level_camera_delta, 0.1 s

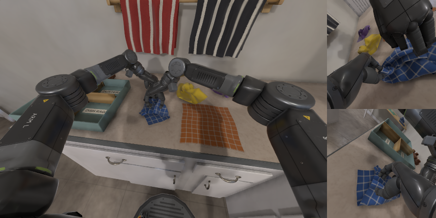R -42 370 405, 0 100 0, -99 0 14, 36, tips 15 21 124, 24 72 125, 6 73 125, -10 40 66, -22 39 59. L -68 389 536, 0 100 0, -100 0 -4, 0, tips 11 -42 124, 17 -52 126, 6 -45 63, -10 -43 56, -22 -42 51. Base. Head 8 42. Camera 429, 0 70 72, 100 0 0

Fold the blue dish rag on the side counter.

R499505500500500500499t500500500i500501500m500500500r500500500l501500500 L500500500t507478491i503523489m500500500r500500500l501500500
